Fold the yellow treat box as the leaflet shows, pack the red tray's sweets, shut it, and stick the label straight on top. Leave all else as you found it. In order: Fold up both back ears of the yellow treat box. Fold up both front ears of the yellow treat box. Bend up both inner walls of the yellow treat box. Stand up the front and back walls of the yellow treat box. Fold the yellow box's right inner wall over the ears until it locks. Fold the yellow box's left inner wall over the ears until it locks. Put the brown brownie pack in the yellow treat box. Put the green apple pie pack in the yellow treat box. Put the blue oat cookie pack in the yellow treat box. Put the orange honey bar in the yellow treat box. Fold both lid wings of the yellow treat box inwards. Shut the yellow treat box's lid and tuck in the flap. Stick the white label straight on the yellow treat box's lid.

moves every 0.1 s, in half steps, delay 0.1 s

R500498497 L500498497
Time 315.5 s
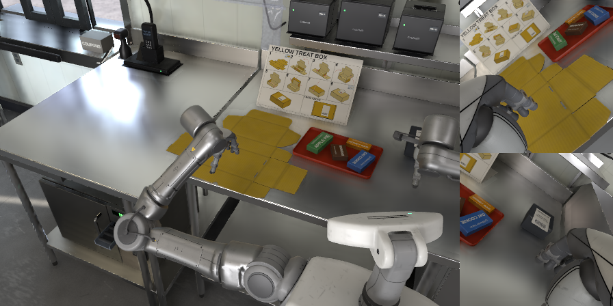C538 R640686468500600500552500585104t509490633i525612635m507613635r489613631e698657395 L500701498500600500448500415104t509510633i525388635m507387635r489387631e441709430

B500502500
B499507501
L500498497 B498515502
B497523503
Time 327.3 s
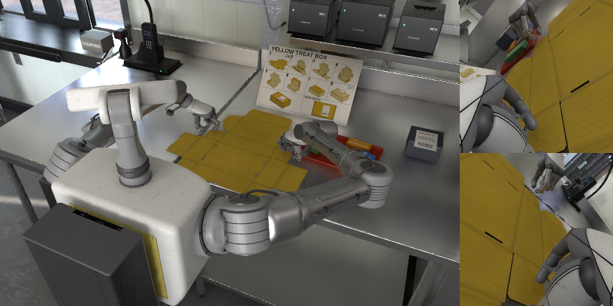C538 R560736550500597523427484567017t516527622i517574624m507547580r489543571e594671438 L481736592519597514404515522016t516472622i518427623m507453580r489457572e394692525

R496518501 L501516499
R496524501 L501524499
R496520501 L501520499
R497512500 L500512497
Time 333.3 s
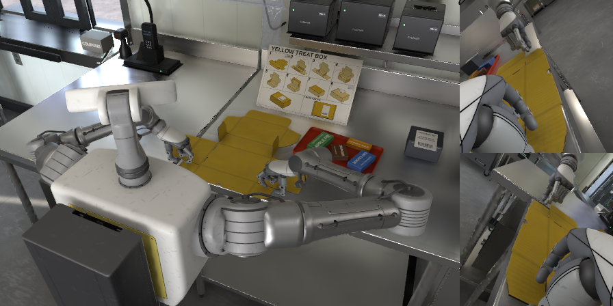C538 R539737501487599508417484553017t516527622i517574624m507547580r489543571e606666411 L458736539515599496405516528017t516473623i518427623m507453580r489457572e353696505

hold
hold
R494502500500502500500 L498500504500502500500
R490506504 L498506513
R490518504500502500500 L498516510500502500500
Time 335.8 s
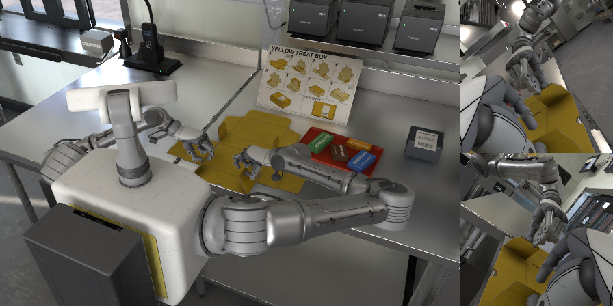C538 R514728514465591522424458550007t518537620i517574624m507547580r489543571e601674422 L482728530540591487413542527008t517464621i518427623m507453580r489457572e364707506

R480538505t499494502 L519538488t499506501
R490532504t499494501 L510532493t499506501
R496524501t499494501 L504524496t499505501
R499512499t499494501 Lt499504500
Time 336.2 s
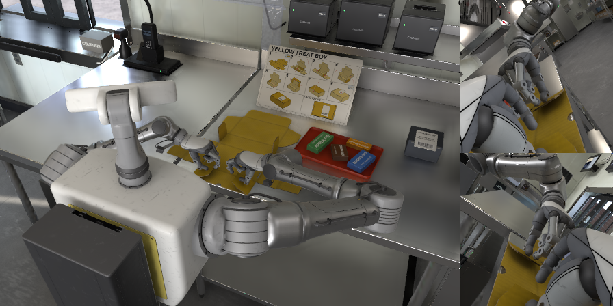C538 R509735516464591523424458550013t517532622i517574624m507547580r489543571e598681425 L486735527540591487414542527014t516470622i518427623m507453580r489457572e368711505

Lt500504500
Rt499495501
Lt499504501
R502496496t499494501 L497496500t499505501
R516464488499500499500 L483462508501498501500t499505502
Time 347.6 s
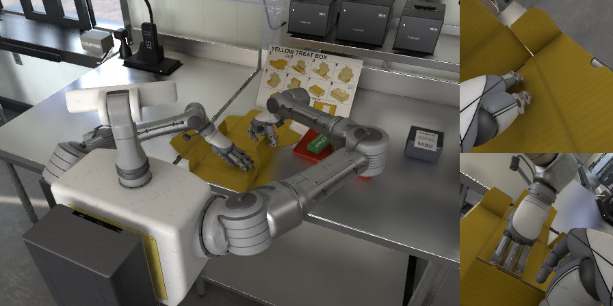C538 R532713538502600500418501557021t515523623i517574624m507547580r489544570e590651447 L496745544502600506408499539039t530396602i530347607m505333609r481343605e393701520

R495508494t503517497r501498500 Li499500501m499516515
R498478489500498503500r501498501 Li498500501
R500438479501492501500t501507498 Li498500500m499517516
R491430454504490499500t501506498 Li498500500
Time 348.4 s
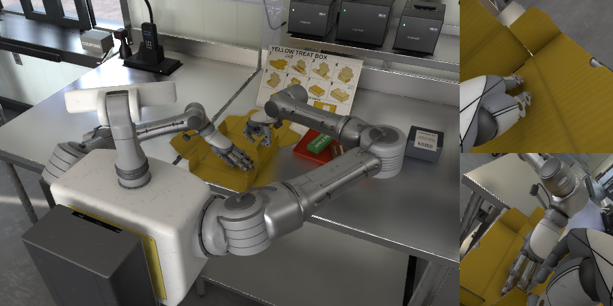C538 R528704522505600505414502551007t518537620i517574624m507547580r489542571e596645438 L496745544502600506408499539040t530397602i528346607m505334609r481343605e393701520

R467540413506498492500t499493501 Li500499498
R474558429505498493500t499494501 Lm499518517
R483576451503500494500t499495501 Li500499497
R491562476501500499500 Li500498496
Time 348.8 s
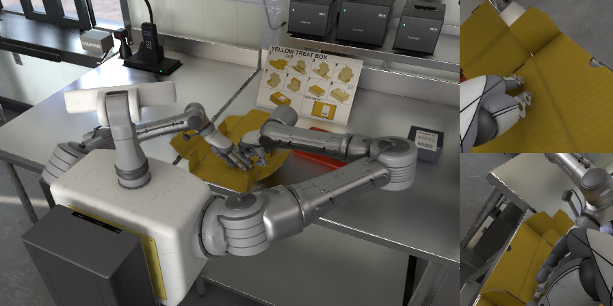C538 R523714506511599509414505551014t516530621i517574624m507547580r489543571e600647430 L496745544502600506408499539040t530397602i528347607m504334609r481343605e393701520

Li500497495
R499504499 Li501497494m499519517
Li501496493
Rt500501500i500499500 Li501495491m499519518
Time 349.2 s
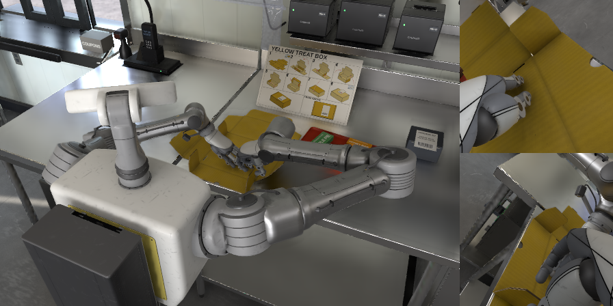C538 R522720504511599510414505551016t516528622i517574624m507547580r489543571e601653429 L496745544502600506408500539040t530397602i529346606m505334609r481343605e393701520

R497498500500502500500t501504500i501496500 Li501495491
R490500498500504500500i501495500 Li501496494m499520518
R489518499500504500500t501504500i501495500 Li500499498
R493542501t500504500i500495500 Li500500499
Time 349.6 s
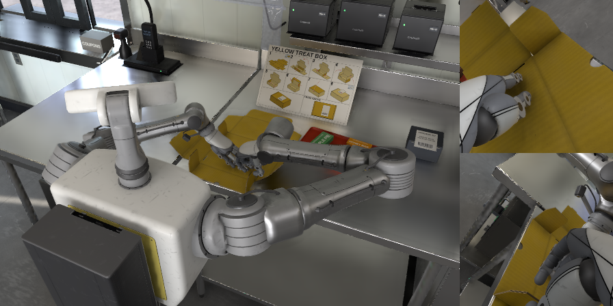C538 R521720504512599509415505552011t517531622i518570624m507547580r489543571e601653429 L496745544502600506408499539042t530397602i529343602m505334609r481343605e393701520

R496556501t501504500i500495500 Li500500499m499520518
R496558501t500504500i500495500
R496538501t501504500i501495500 Li500499498
R499516501t501504500i501495500 Lm499521519
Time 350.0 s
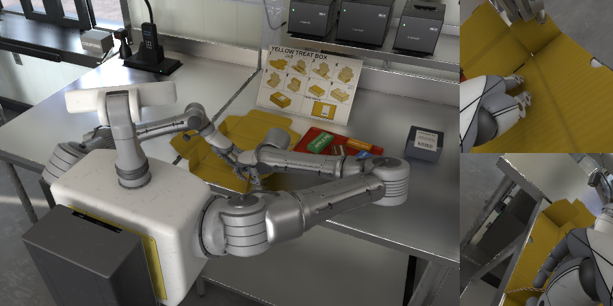C538 R520730505512599509415505553004t517536622i518565624m507547580r489543571e600661430 L496745544502600506408500539041t530397602i529345605m505334609r481343605e393701520

R500502500t501504501i501495500 Li500499499
Rt500504501i500495500
Rt500499500i500495500 Li500499498
Rt500502499i500499499 Lt500500501i500498497
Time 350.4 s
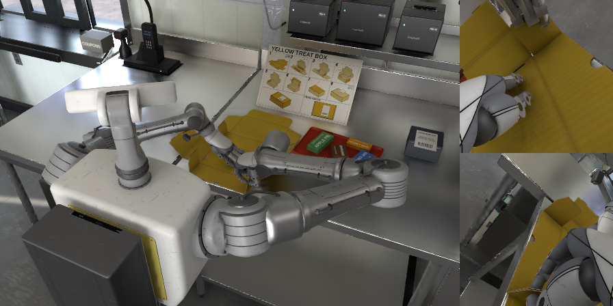C538 R520731505512599509415505553000t518539623i519559624m507547580r489543571e600663430 L496745544502600506408500539041t530397602i529345605m505334609r481343605e393701520

Rt501505498i501497498m500500498r500501499
Rt501509497i501494496m500500496r500500497 Lt500500499i500499499
Rt501510497i501493496 Lt500500499i500499498
R500500503t501509496m500500496r500500497 Lt500499499i500500498m499522519
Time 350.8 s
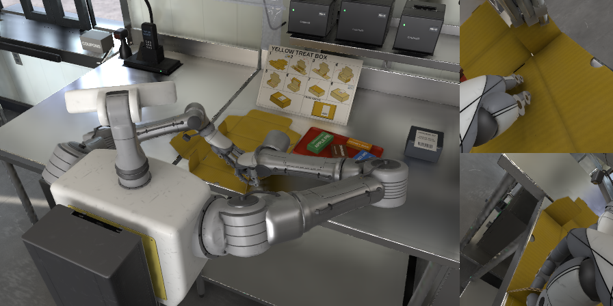C538 R520731505512599509415505553000t518540622i520556622m507547578r489543569e600663430 L496745544502600506408500539040t530396601i529345605m505334609r481343605e393701520

Rt501510497i501494497r500500497
R499500501t501510497m500500497r500500497 Li501499497m498522519
Rt501510497m500500497r500501497 Li501499497
Rt501510496m500500497r500501497 Li501499496
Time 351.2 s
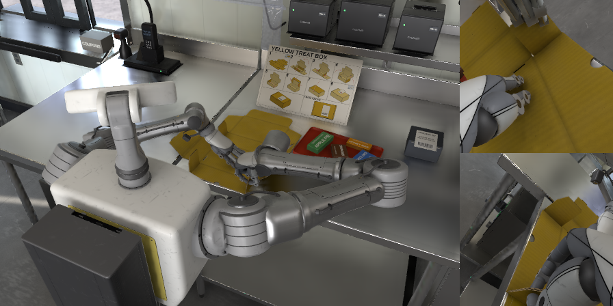C538 R520731505512599509415505553000t518540622i520555622m507548576r489543565e599663431 L496745544502600506408500539039t530395601i529346607m505334610r481343605e393701520

hold
R501494504t501510496m500500497r500501497 Li500499496
R502486509 Li500499500
R506480516 Li499502503
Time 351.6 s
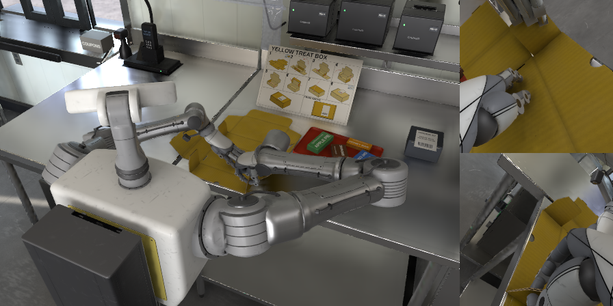C538 R520731505512599509415505552000t518540622i520555622m507549574r489545562e599663431 L496745544502600506408500539039t530395601i529345602m505334610r481343605e393701520

R510476523t501510497m500500497r500502499 Li500502503
R514474530t501510497 Li500500501
R518476538t501510496m500500497e492468518
R521478541t501510496i502491496m500500498e491474519 Lm501522519
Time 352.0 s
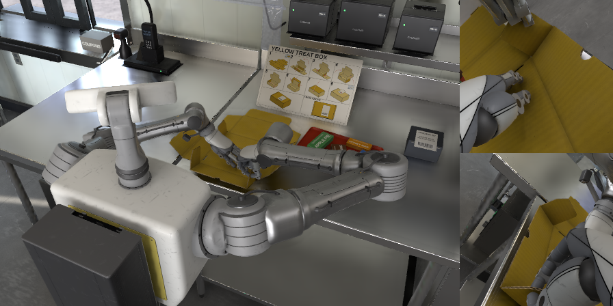C538 R522727510511599509415505552000t518542623i520556623m507550570r489547561e599659432 L496745544502600506408500539039t530395601i529345605m502334610r481343605e393701520

R521478543t501510496m500499498e489482521 Lm503522519
R522488545t501510496m500499498e489488521 Li500500499
R523496546t501510496 Le515490508
R522506545t501510496 Li500500499
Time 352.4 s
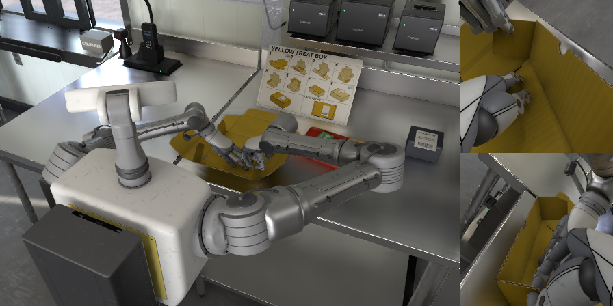C538 R526724519511599509415505553000t518542622i521556623m507549568r489547560e597655436 L496745544502600506407500538039t530395601i529345605m499334610r481343605e393701520

R523514544t500510496i500492495
R521522538 Lm509521519
R518526532 Lm510521519
R512522522 Lm508521519
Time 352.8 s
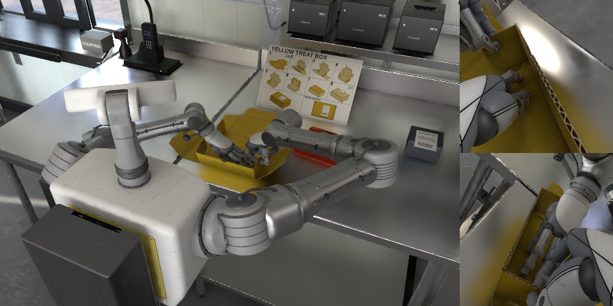C538 R530726527511599509415505552000t518542622i520556623m507549567r489547560e595655440 L496745544502600506407499538039t530395601i529345604m499335610r481343605e393700520

Lm509522519
Rt501510497 Lm509522519
Rt501510497 Lm510522519
R500510497t500508497i501493497 Lm511522519
Rt500503499i500497499 Lm511522519
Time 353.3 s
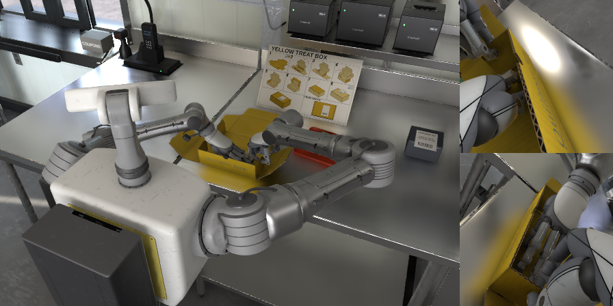C538 R532728529511599509415505553000t518542622i520556622m507549567r489547560e594656441 L496745544502600506407500537039t530395601i529345604m500335610r481343605e392700520

Rt500499500i500501500 Lm512522519
Lm512522519
Lm513522519
Rt500499500i500501500 Lm513522519
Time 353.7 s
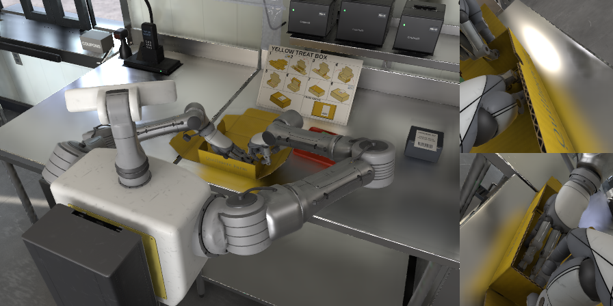C538 R532729529511599509415505553000t518540622i520557622m507549567r489547560e594657441 L496745545502600506407500537039t530395601i529345604m502334610r481343605e392700520

Rt500498500i500503500 Lm513522519
Rt499494500i499509500m500500502r500499502 Lm513523519
Rt498490500i498512501m500499506r500498505 Lm513523519
Rt498489500i498513501r500499506
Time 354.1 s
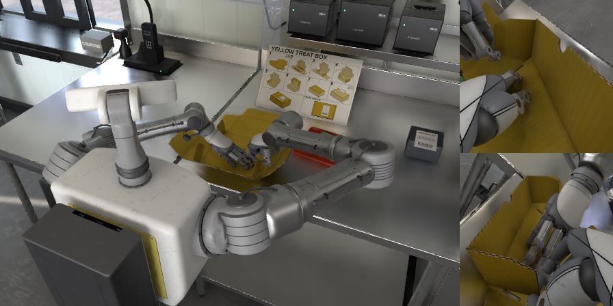C538 R532729529512599509415505553001t518538622i520560622m507549568r489547561e594657441 L496745545502600506407500536039t530395601i529345604m505334610r481343605e392700520

Rm500500506r500499506
Rt499497500m500500506r500499505
R499498499i500502500m500500506r500498504
R501468501
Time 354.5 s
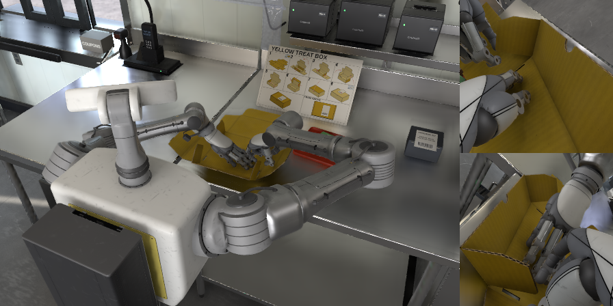C538 R532729529512599509415505553017t516527622i518573623m507548576r489545568e594657441 L496745545502600506407500536039t530395601i529345604m506334610r481343605e392700520

R505434509 Lm510523518
R515426532m500500501r500500501
R529446555
R538474574 Lm508522518
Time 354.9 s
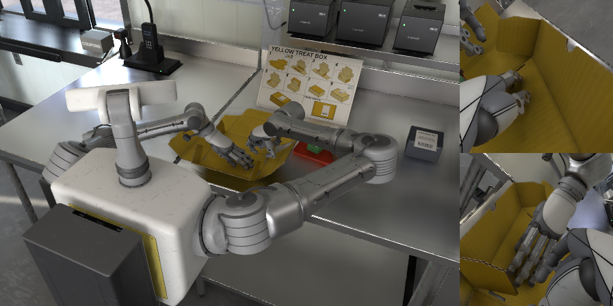C538 R533719532512599510415505553017t516528622i518574623m507547580r489543571e594652441 L496744545502600506407500536039t530395601i529345604m506335611r481343605e392700520

R543498583 Lm508523519
R543510586e453520559
R544512584e446518563 Lm507523519
R544510584e439522564 Lm507522519
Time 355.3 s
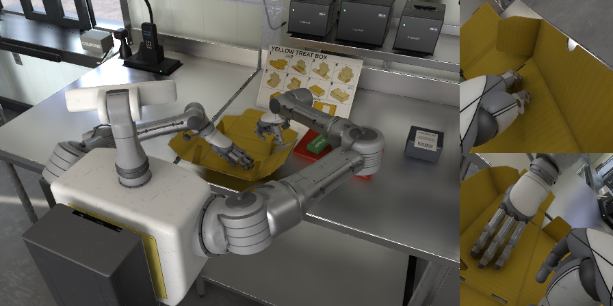C538 R541717548511599509415505552017t516528622i518574623m507547580r489543571e587653451 L496745545502600506407500537039t530395601i529345604m507335610r481343605e392700520

R544512581 Lm506522519
R530512557
Lm506522519
Lm505522519
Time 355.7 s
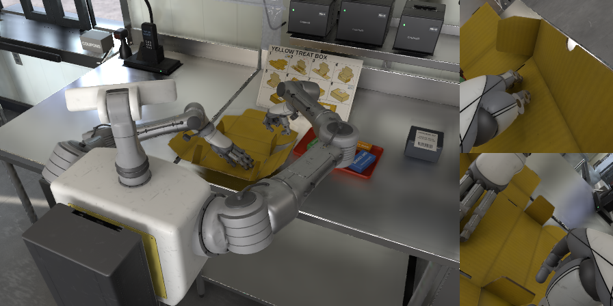C538 R549720564511599509415505552017t516528622i518574623m507547580r489543571e575657462 L496745545502600506407500537039t530395601i529345604m507334610r481343605e392700520

hold
Lm505522519
hold
hold
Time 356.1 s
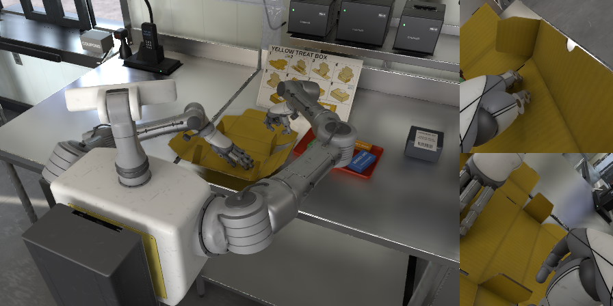C538 R550720564512599509415505553017t516528622i518574623m507547580r489543571e575657462 L496745545502600506407500537039t530395601i529345604m506335610r481343605e392700520

hold
Lm505522519
hold
Lm505521519
R500500497
R499500501500498500500t500502500i500498500
R495500510500494500500t501504500i500495500 Lm504520518
R489508515500492500500 Lm504521518
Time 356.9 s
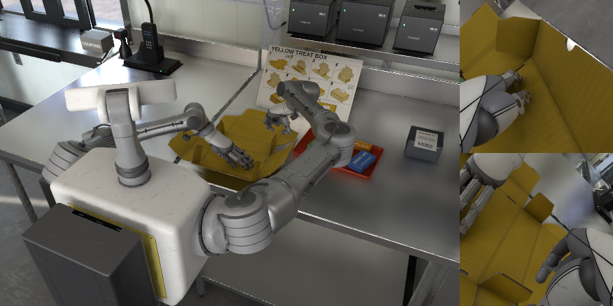C538 R550720565512599509415505552016t516528622i518573623m507547580r489543571e575658463 L496744545502600506407500537039t530395601i529345604m505334610r481343605e392700520

R490528509t501504500i501495500
R494548503t501504500i501495500
R499556499t501504500
R499548499t500504500i500495500
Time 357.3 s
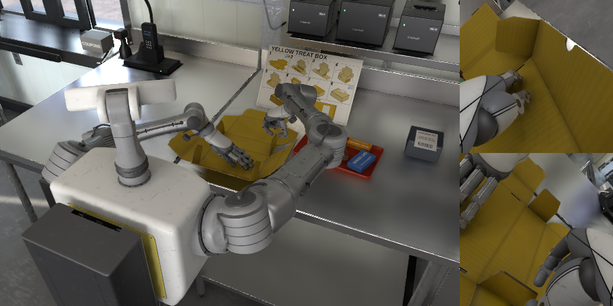C538 R548727567511599509413505549008t517533622i519567624m507547580r489543571e570661466 L496745545502600506407500537039t530395601i529345604m505334610r481343605e392700520

R497528497t501504500i500495500 Lm504521517
Rt500504500i500495500
Rt501504500i501495500 Lm504520517
Rt501504500i501495500 Lm504521518
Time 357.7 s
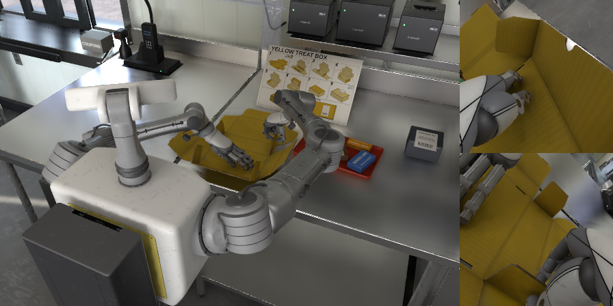C538 R548732567511599510413505549000t518538622i519561624m507547580r489543571e569665466 L496745544502600506407500537039t530395601i529345604m505335610r481343605e392700520

Rt501504500i501495500
Rt500501500i500499500 Lm505521518
Rt500503499i500498498m500499499r500500499
Rt501506497i501494496m500500496r500500497
Rt501509496i502492495 Lm505521519
Rt500508497r500500497
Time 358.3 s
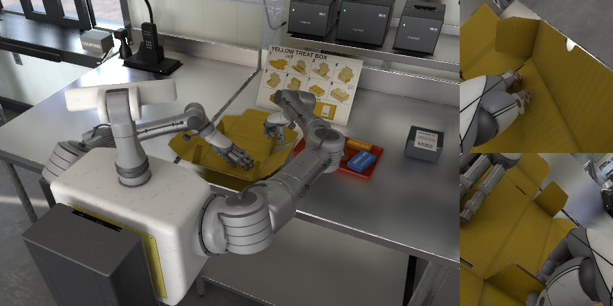C538 R548732567511599510413505549000t518541622i520557623m507547579r489543570e569665466 L496745544502600506407500538039t530395601i529345604m505335610r481343605e392700520

Rt501509497i501493497m500500497r500500497
Rt500506498i499496498m500500497r500500497
Rt500506498m500500497r500501497
R500496497t500506498i500496498m500500497r500501497 Lm505521518
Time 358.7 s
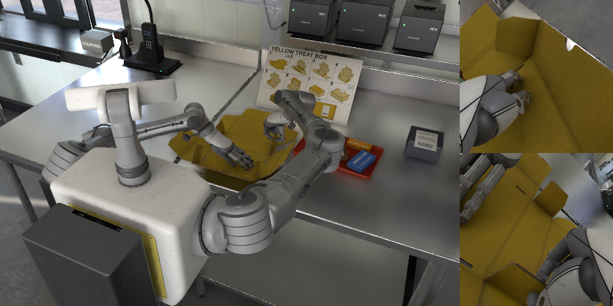C538 R548732567511599510413505549000t518541622i520556623m507548575r489543566e569665466 L496745545502600506407500538039t530395601i529345604m505334610r481343605e392700520

R497492494m500500497r500501497
R496484490
R492478483m500500497r500501497e514484495
R488474475i501496498m500500497
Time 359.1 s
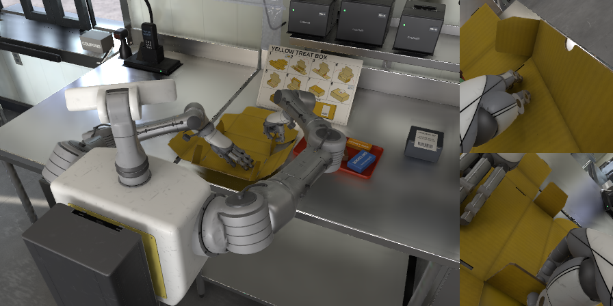C538 R547731566511599510413505549000t518541622i520557623m507548572r489545563e570665465 L496745545502600506407500538039t530395601i529345604m505334610r481343605e392700520

R487472468t500506498i501495498m500500497r500501498
R483474461t500507497i501493496m500500497r500501499 Lm504521518
R481478455t500507497
R478484452t501508497i502491495
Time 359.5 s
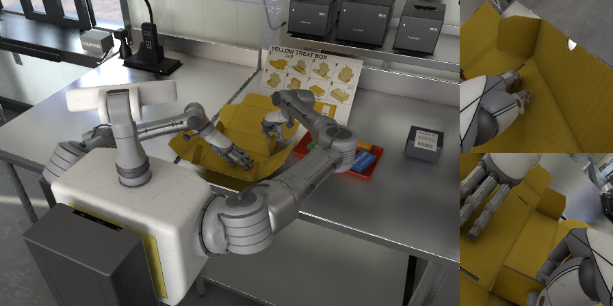C538 R545726561512599510413505549000t518542622i519557624m507548568r489546560e577660460 L496745544503600506407500538039t530395601i529345604m507334610r481343605e392700520

R478492452t501508497 Lm500521518
R477498451t501509497i502490495e525490474
R478506452t501509497e521492478
R478514455t501509497e516498482 Lm498521519
